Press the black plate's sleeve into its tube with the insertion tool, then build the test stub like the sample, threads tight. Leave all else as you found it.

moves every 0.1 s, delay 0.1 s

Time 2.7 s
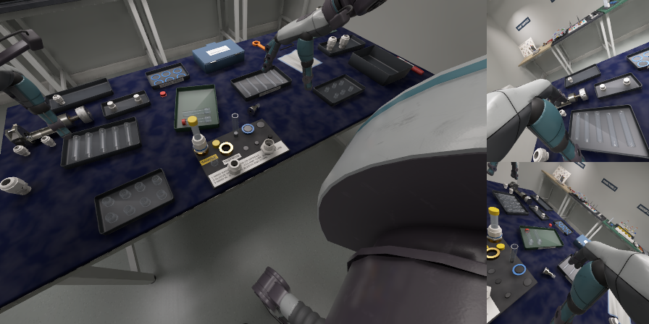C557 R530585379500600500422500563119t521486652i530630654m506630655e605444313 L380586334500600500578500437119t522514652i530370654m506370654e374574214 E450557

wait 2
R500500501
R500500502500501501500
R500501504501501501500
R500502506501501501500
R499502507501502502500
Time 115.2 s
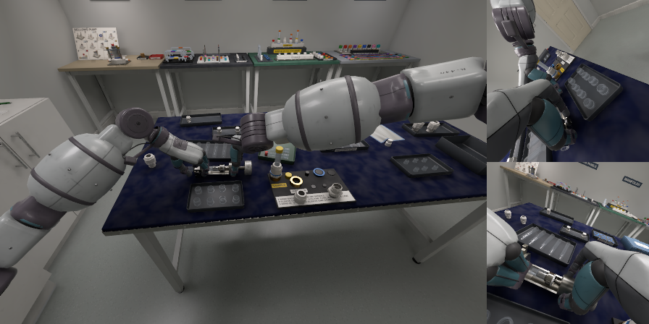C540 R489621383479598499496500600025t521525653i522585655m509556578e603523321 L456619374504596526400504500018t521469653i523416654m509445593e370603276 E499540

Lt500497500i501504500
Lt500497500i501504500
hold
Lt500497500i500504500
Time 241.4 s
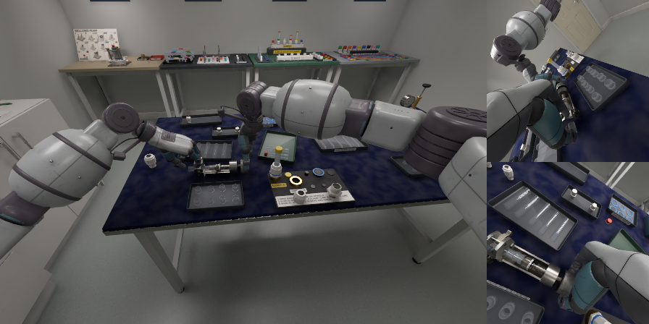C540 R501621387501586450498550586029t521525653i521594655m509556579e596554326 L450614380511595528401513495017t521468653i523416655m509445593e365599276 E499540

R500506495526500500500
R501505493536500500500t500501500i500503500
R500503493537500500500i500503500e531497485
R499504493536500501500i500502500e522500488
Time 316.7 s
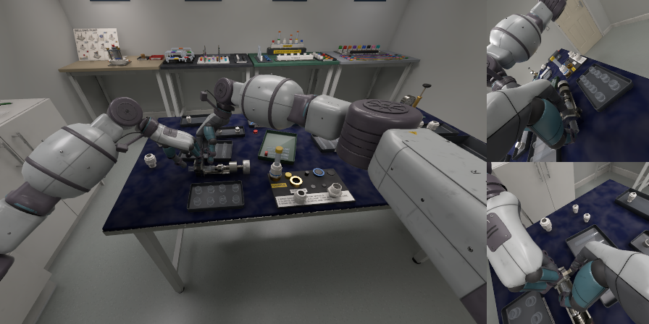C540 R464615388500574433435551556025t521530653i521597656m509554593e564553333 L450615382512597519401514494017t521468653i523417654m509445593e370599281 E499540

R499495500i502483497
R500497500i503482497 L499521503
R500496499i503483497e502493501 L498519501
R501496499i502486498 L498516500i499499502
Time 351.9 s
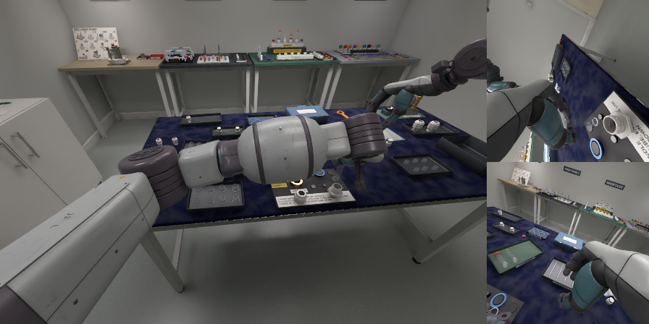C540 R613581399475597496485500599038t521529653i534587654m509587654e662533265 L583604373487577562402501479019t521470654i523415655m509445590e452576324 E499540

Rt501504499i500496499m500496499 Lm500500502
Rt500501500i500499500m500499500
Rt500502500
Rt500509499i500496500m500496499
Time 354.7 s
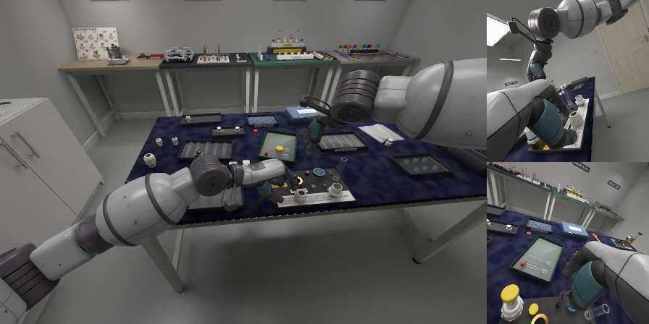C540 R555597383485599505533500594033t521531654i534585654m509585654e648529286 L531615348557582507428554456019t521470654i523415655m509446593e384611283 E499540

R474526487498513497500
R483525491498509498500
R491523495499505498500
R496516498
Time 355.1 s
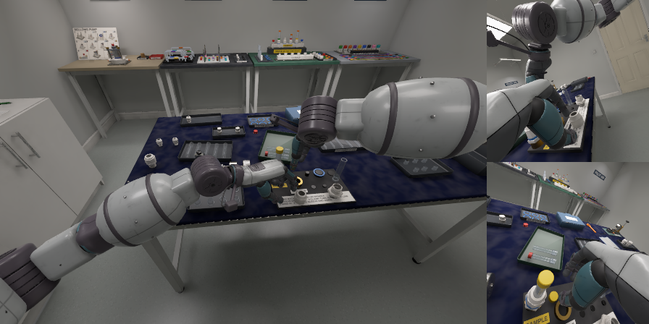C540 R544610377490599505551500586034t521531654i534585654m509585654e638531298 L532616348557582507428554456019t521470654i523415655m509446593e384611283 E499540

R498511499
R500506500
hold
R500501500
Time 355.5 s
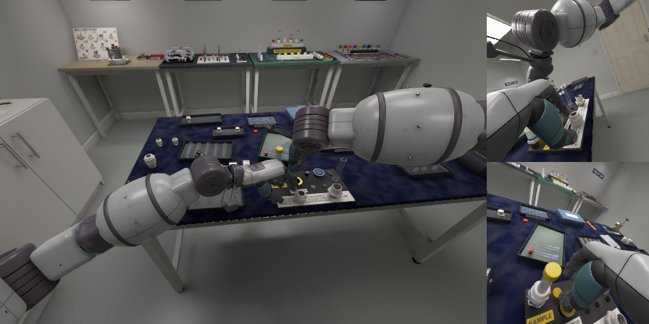C540 R543614377491599506551500586034t521531654i534585654m509585654e636534300 L532615348557582507428554456019t521470654i523415655m509446593e384611283 E499540

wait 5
L501499500
hold
hold
hold
L500502500t500495500i500503500
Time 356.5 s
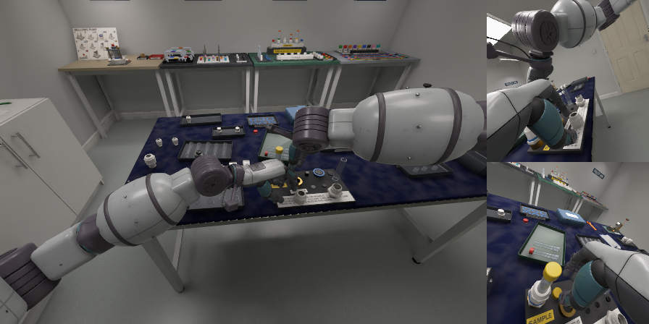C540 R543614377491599505551500586034t521531654i534585654m509585654e636534300 L532615348557582507428554456019t521470654i523415655m509446593e384611283 E499540

R500501499 L499505501t500492500i501507500
R496506498500501500500 L499506501t500489500i501510500
R492511498e493502507 L499506501t500495500i500505500
R492514498e493502507 L499507502t500495500i500505500
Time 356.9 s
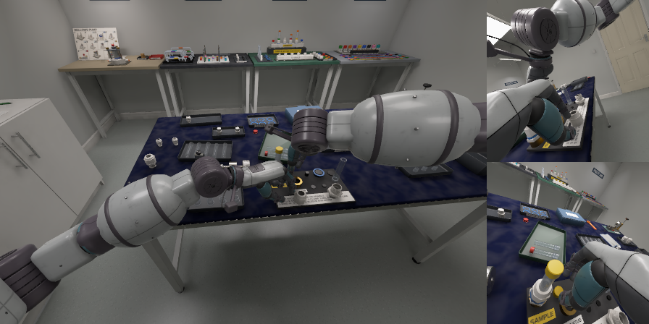C540 R542616377491599505552500585034t521531654i534585654m509585654e636535301 L531617349557582507428554456006t522461654i524423655m509446593e384611283 E499540

R496514499 L499507502t500497499i500504499m500500499
R499512500 L500507501t500499500i500501500
R500510500 L500508501t500497499i500503499
R500509500 L500509501500500499500t500493498i501506498m500500497
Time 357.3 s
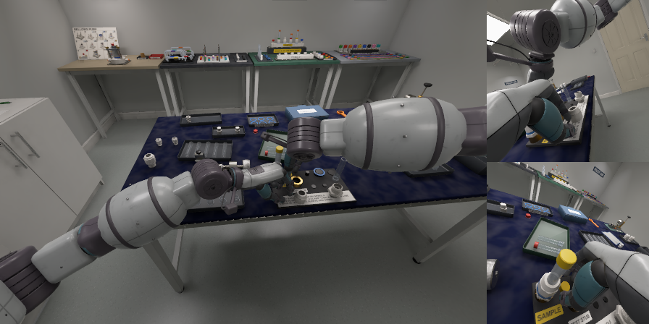C540 R541621376491599505552500585034t521531654i534585654m509585654e634536303 L531620349557582507428553456001t522458653i524426655m509446592e384612282 E499540

R500508500 L500509500t500499500i500501500m500500501
Rm500501501 Lt500498499i501502499m500500499
R500506500 Lt500497499i501505498m500500496
L501503501t499509502i499497501m500500501
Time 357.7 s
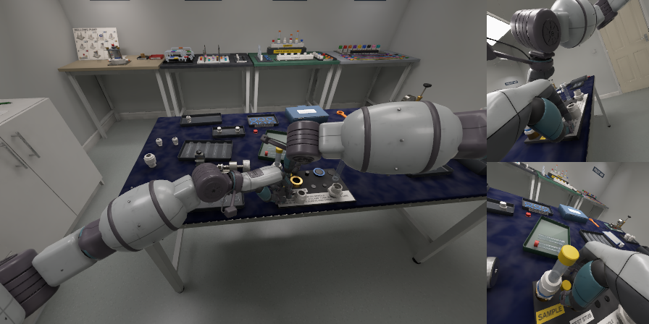C540 R541622376491599506552499585033t521531653i534585654m509585654e633537303 L531622349557582507428554456000t522450651i525430653m509446591e384613281 E499540

Lt499511503
Rt500502499i500499500 L500502501t499513504
Rt500506500i500496500m500497501 Lt499514504
Ri500492500m500493501 Lt498515504
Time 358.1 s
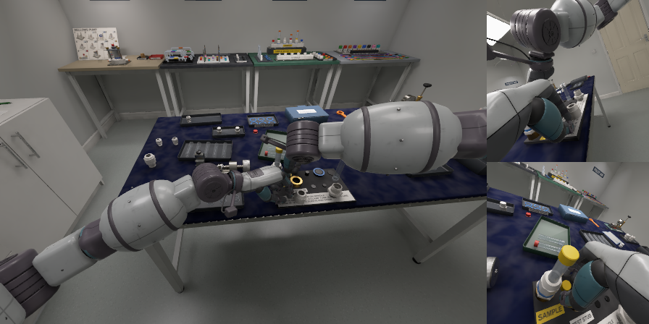C540 R541622376491599506552500585033t521531653i534585654m509585654e633537303 L531622350557582507428554456000t522450651i524427655m509446593e384613281 E499540

Ri500490500m500490501 Lt498516504
Rt500505500i500496500m500496501 Lt498517504
Rt500505500i500496500m500497501 Lt498517504
Rt500502499i500499500m500501500 Lt498518504
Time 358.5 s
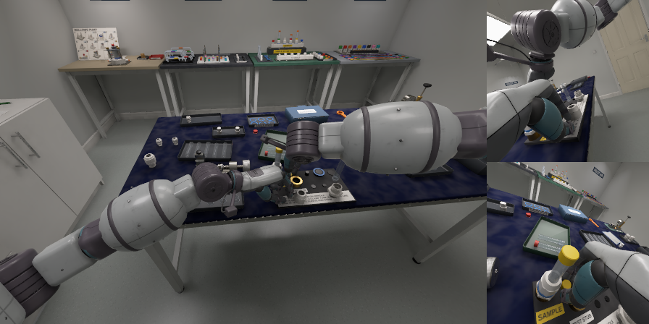C540 R541622376491599506552499585019t521537654i534577655m509577654e633537304 L531621350558581508429555456000t522453652i524427655m509446593e384613281 E499540

Rt501505498i499496499m500498499 Lt498518503
Rt501509497i499495498m500496499 Lt498519503
Rt501511497i499494498 Lt498520503
R501504500 Lt497520504
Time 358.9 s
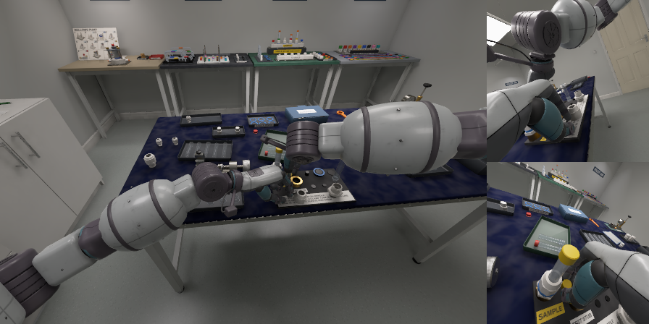C540 R541622376491599506552500585016t521539653i533575654m509575653e633537304 L531621350558581508429555456000t522454652i524427655m509446593e384613281 E499540

R501496500 Lt497521504
R501487500m500497500e503492497 Lt497521504
R503479499500498501500e506487493 Lt497522503
R507477495500495500500
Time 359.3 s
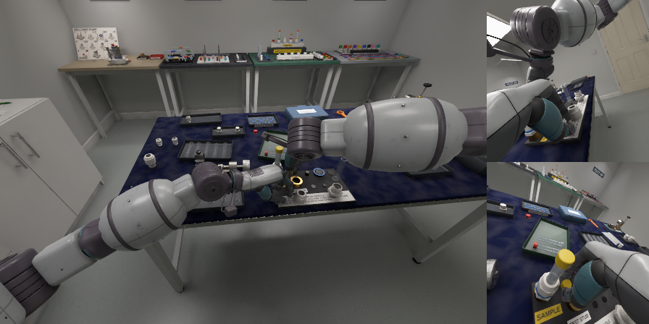C540 R541619376491599506552500586015t521539653i534575654m509575654e634536303 L531621350558581508429555456000t522455653i524427655m509446593e384613281 E499540

R521482486500487500500 Lt496523503
R533489476499479500500
R533495466499473501500e549502439
R525501461500471501500e544505438 Lt496523503
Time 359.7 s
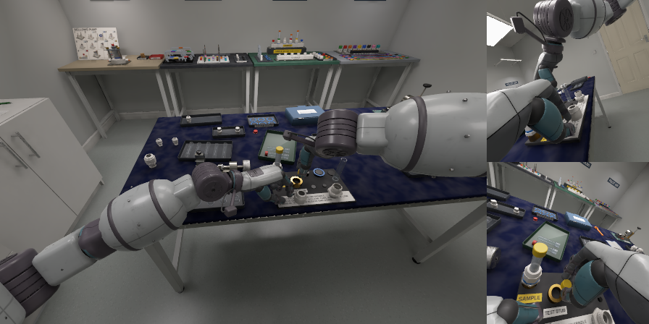C540 R551612368491600503530500595015t521539653i534575654m509575654e646534290 L531621350558581508429555456000t522456653i524427655m509446593e384613281 E499540

R518506461500472501500e535507443 Lt496523503
R514511464500475501500e528508449
R509518477500483501500
R504524490 Lt496523503
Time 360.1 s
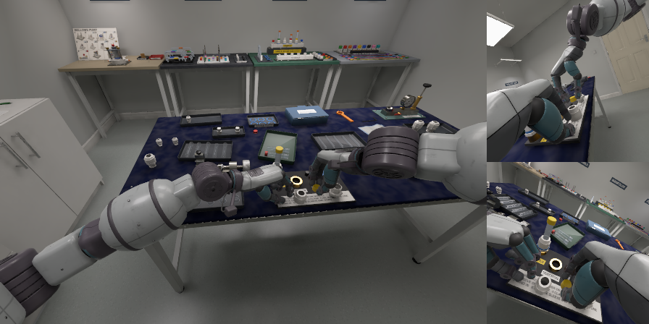C540 R559615352490599500492499600015t521539653i534575654m509575654e662536266 L531621350558581508429555456000t521456653i524427655m509446593e384613282 E499540

R500522499499498500500
R500515501t502510498i499494498m499496498 Lt497523503
R500507501
Lt496524503
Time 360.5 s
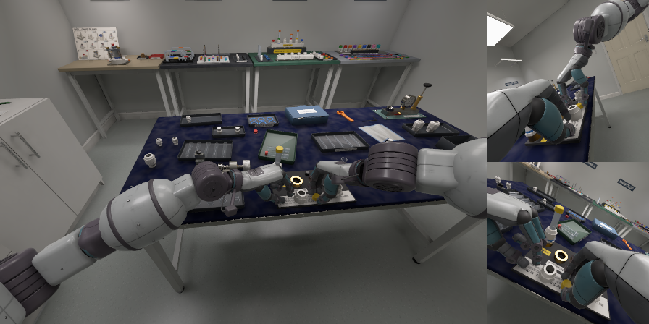C540 R559622351490599499488500599015t521540653i534575654m509574654e663539264 L531620350558581508429555456000t522457653i524427655m509446593e384613281 E499540

hold
R500501501 Lt496524503
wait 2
R500502501
R500502502
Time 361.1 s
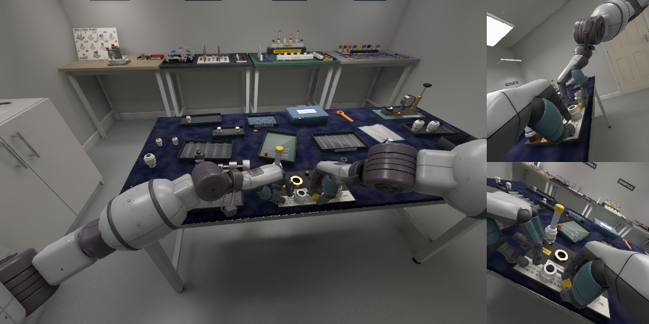C540 R559622351489599499488500599015t521539653i534575654m508574653e663539264 L531620350558581508429555456000t522457653i524427655m509446593e384613282 E499540

hold
Lt495524503
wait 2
Rt501505499i499497500m500499500
Rt499500500i500499500m500499500 Lt496523503
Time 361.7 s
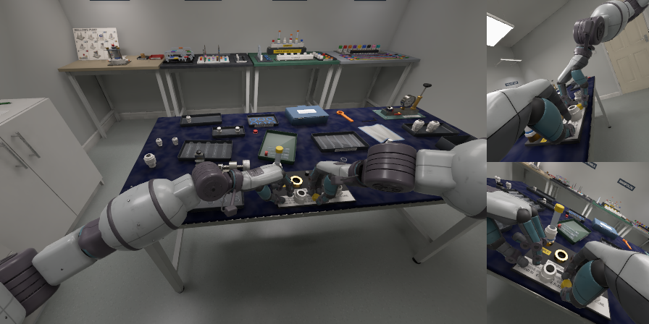C540 R559622351489599499488500599015t521539653i534575654m508574653e663539264 L531620350558581508429555456000t521457653i524427655m509446593e384613282 E499540

Rt500499500i500501500m500501500
hold
Rt500500499i500501500m500502500
Rt500499500i500502500m500502500
Rt500495500i500506500m500507501
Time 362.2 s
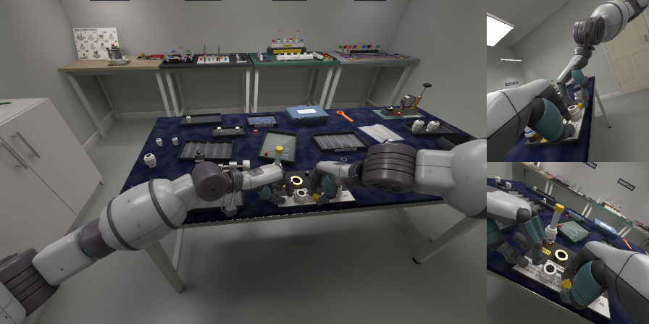C540 R559622351489599499488500599018t521537653i534576654m508574653e663539264 L531620350558581508429555456000t521457653i524427655m509446593e384613282 E499540

Rt500491500i500509500m500513501
Rt500490500i500511500m501518502
Ri500508500m501517501 Lt496522503
Rm501513501
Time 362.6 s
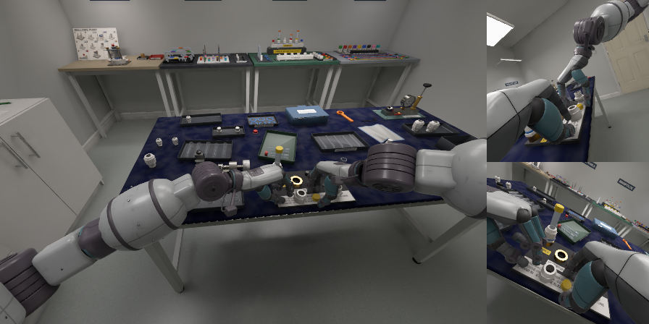C540 R559622351490599499488499599039t521528653i534587654m509588653e663539264 L531620350558581508429555456000t521457653i524427655m509446593e384613282 E499540

Rm501509501
R500497501
R500486501m500502502
R504473502499498500500m500496501
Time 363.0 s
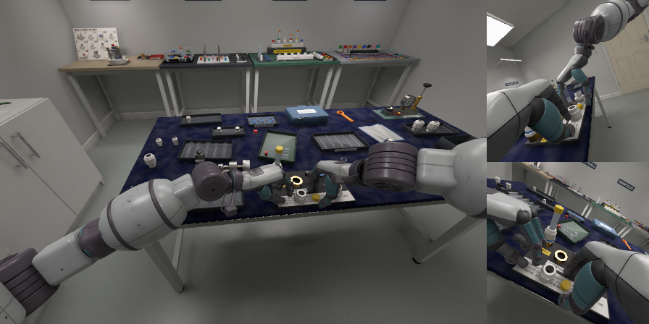C540 R559621351490599499488499599048t521526653i534590654m510599654e663539264 L531620350558581508429555456000t521457653i524427655m509446593e384613281 E499540

R509462503499496499500m499492500e505486487 Le501502498
R520465507501492497500e507488482
R534483511501486494500e509497478
R538498511501484494500e509503478 Lt496521503
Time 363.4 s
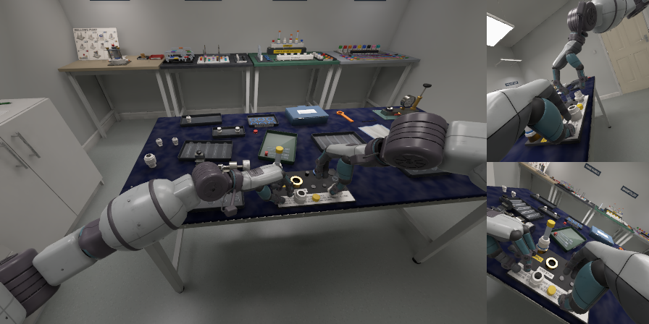C540 R566607353493600499479499598045t521526653i534590654m509591655e665535259 L531621350558581508429555456001t522457653i524427655m509446593e384613282 E499540

R530502509501487496500m500499500e507503484
R518501506501492497500e503501491
R508501504
R503501502500499499500
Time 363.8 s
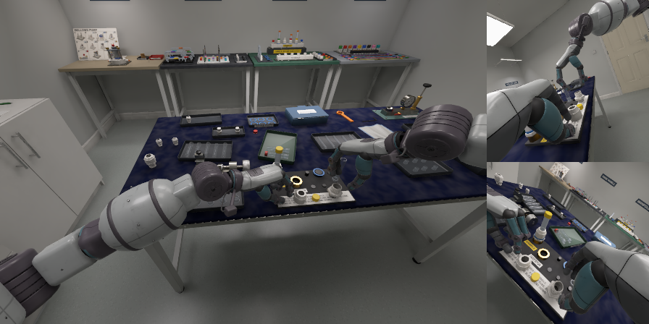C540 R577607356499600500463500593044t521526653i534590654m509590655e668536251 L531621350558581508429555456001t522457653i524427655m509446593e384613281 E499540

Lt496520503
hold
hold
R494509499
R489517497499499500500 Lt496520503
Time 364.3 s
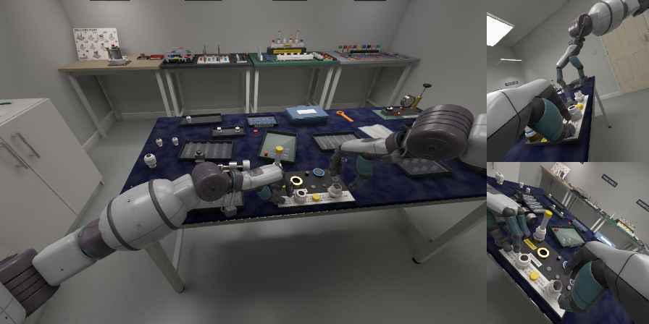C540 R578607356500600500463500593044t521526653i534590654m509590655e668536251 L531621350558581508429555456000t522457653i524427655m509446593e384613281 E499540

R492521498
R498520500
R500514500
hold
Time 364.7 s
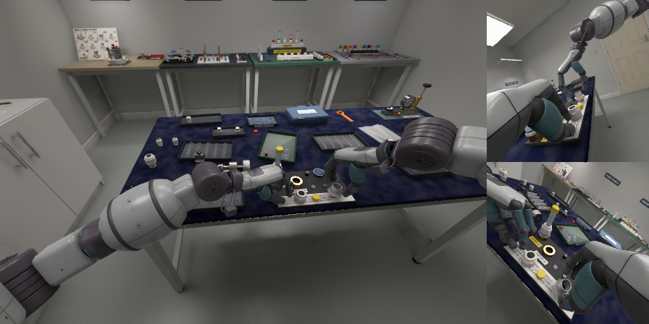C540 R575615355500600499462501592044t521526653i534590654m509590655e667537253 L531621350558581508429555456000t522457653i524427655m509446593e384613281 E499540

hold
hold
Rt500503500i500497500m500496500
Rt500505500i500495500m500495500 Lt496520502
Rm500495500 Lt496519502
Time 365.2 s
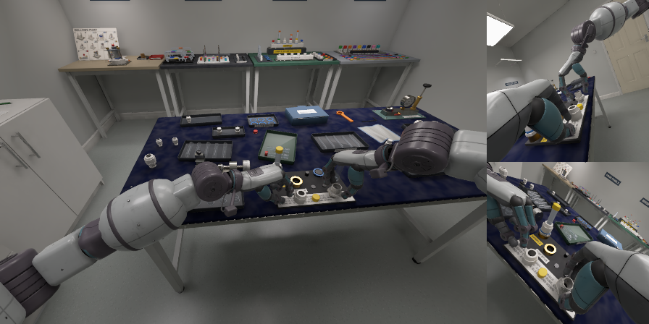C540 R575616355500600499462500592043t521526653i534589654m509589655e667538254 L531621350558581508429555456000t522457653i524427655m509446593e384613281 E499540

Rt500504500i500495500m500495500
Rt500504500i500495500m500495500
Rt500504500i500495500m500495500
Rt500504500i500495500m500495500
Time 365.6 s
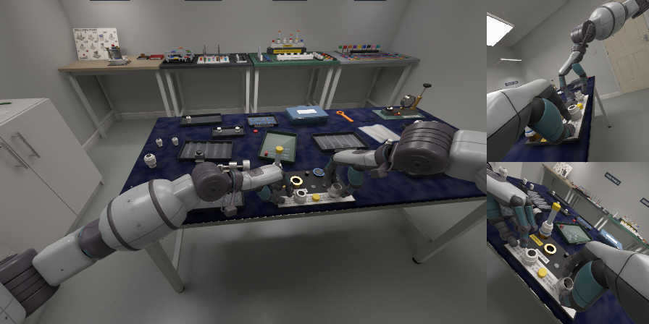C540 R575616355500600499462500592031t521531653i534583654m509583655e667538254 L531621350558581508429555456000t522457653i524427655m509446593e384613281 E499540

Rt500504500i500495500m500495500
Rt500504500i500498500m500495500 Lt495519503
Rt500499500i500501500m500494500
Rt501511498i499495499m500496498
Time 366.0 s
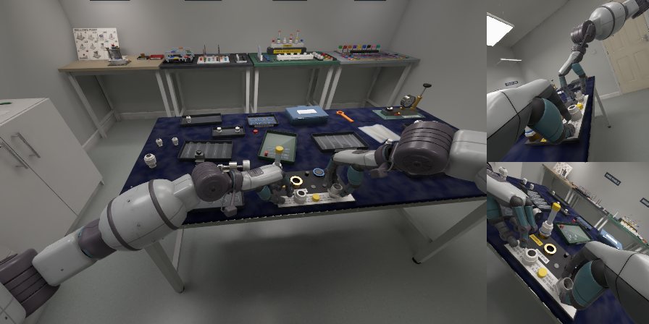C540 R575616355500600499462500592023t521534654i534579655m509577655e667538254 L531621350558581508429555456000t522457653i524427655m509446593e384613281 E499540

Rt502521494i498489497m500492496
Rt502520494i499491497m500494496
Ri499491497m500492496
R500495502t501519494i498490497m499491496 Lt496518503
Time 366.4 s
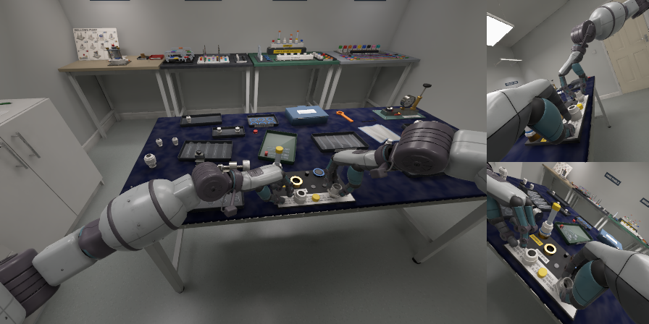C540 R575616355500600499462500592020t522537653i534578655m509576655e667538254 L531621350558581508429555456000t521457653i524427655m509446593e384613281 E499540

R498485502500499500500t501519494i498489497
R486482508500495500500t501520494e496491512
R468488517500488500500i498488496e487487533
R454496525500484500500t502523493i498487496m500489495e479487547
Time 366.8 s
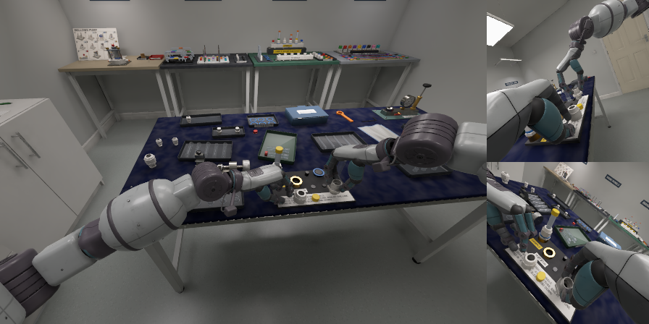C540 R574612355500600500461500592020t521537653i534578655m508576654e667536255 L531621350558581508429555456000t521457653i524427655m509446593e384613281 E499540

R449501527500482500500t503526491i497486495m500488494e473488550
R455501523500484500500t503527491i497485495m500487494e475492545
R467500517500489501500e481496532
R480501511500493501500e488498520
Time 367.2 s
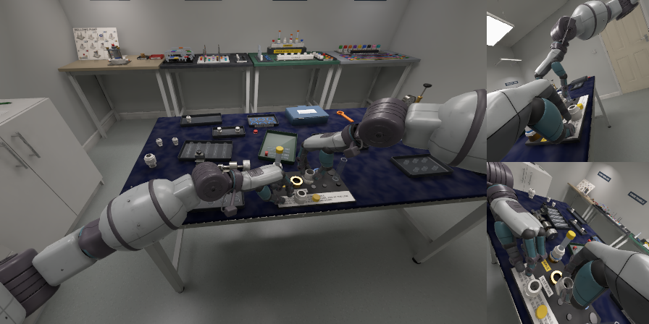C540 R552610366501600500438501578019t521537653i534578655m509576654e656531275 L531621349558581508429555456000t522456653i524427655m509446593e384613281 E499540

R491502506e494498509
hold
R500501501
R500501501500499500500
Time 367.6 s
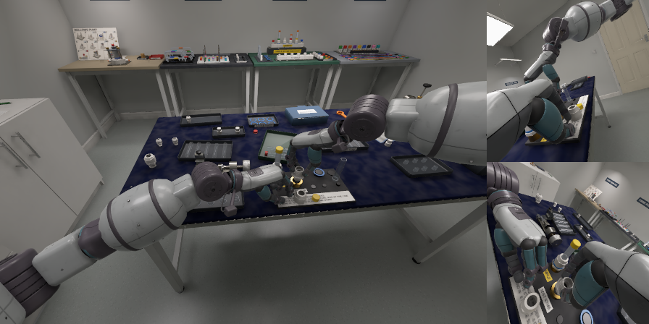C540 R546610369500600499433500574019t521537653i534578655m509576654e653530281 L531621350558581508429555456000t522456653i524427655m509446593e384613281 E499540

hold
hold
hold
R500503502 L500510501
R500505503 L500511501
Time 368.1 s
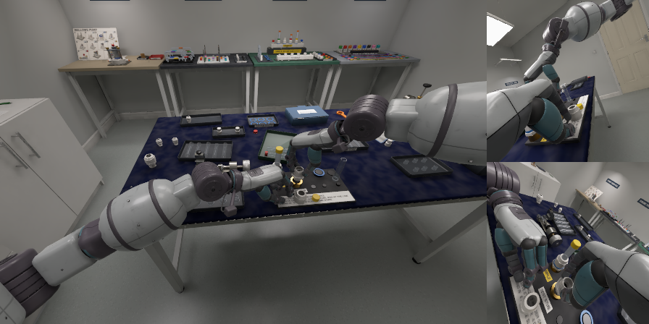C540 R546610369500600500432500573019t521537653i534578655m509576654e652530281 L531621350558581508429555456000t522456653i524427655m509446593e384613281 E499540

R500506503500502500500 L500512501
R500505502500504500500 L501512501
R501504501500506500500 L501512501t495519503
R501504501500507500500
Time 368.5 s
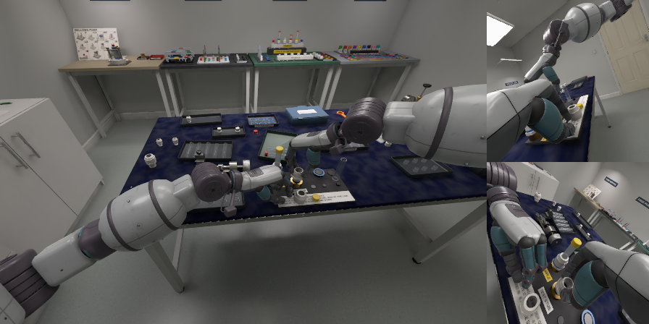C540 R546612369500600500434500575019t521537653i534578655m509576654e652531282 L531621350558581508429555456000t522455653i524427655m509446593e384613281 E499540

R500504501500508500500 L501512501t495520503
R500505501500508500500
R501506501500509500500
R501505502500508500500
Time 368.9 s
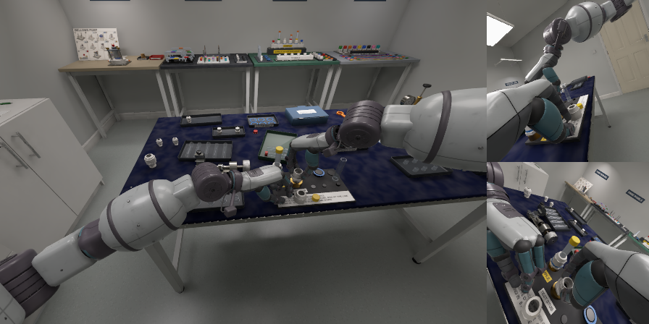C540 R546613369500600500444500583019t521537653i534578654m509576654e652532282 L531621350558581508429555456000t522455652i524427655m509446593e384613281 E499540

R500502502500505500500 Lt494521503
R500501502e498496502
Lt494522503
hold
